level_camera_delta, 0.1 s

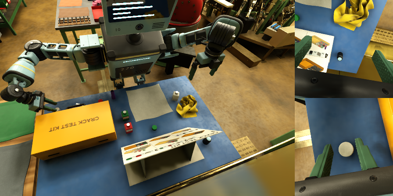R -522 763 488, 54 82 18, 31 0 -95, 41. L 292 473 512, 0 100 0, 95 0 32, 110. Base. Camera 812, 5 80 60, 100 -6 0

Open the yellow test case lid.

R507471500496501500500
